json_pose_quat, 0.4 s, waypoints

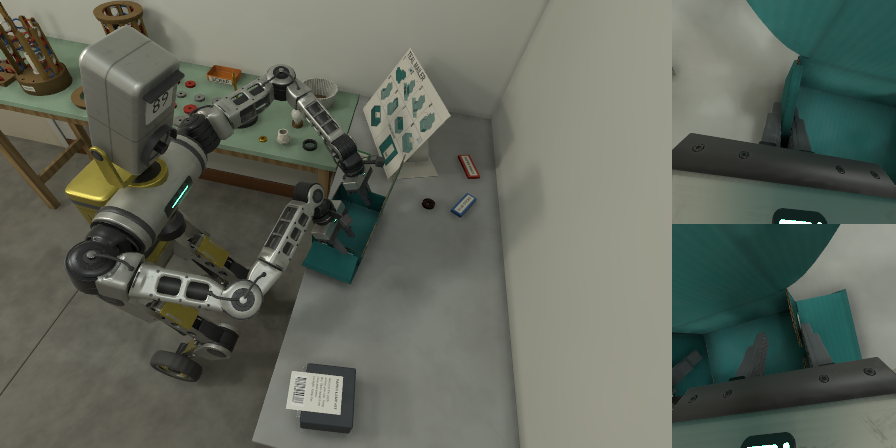R 514 106 74, 52 7 -85, -15 -97 -17, 45. L 545 313 40, 49 -6 -87, -14 -99 -1, 9. Base. Camera 571 -484 907, -10 61 -79, 97 24 7
{"right": {"position": [0.514, 0.106, 0.074], "rotation": [0.064, -0.957, 0.099, -0.267], "gripper": 0.045}, "left": {"position": [0.545, 0.313, 0.040], "rotation": [0.012, 0.964, -0.071, 0.256], "gripper": 0.009}, "base": [0.000, 0.000, 0.000]}

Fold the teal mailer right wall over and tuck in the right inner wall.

{"right": {"position": [0.515, 0.107, 0.052], "rotation": [-0.019, -0.963, 0.077, -0.259]}, "left": {"rotation": [0.014, 0.964, -0.070, 0.256], "gripper": 0.005}}
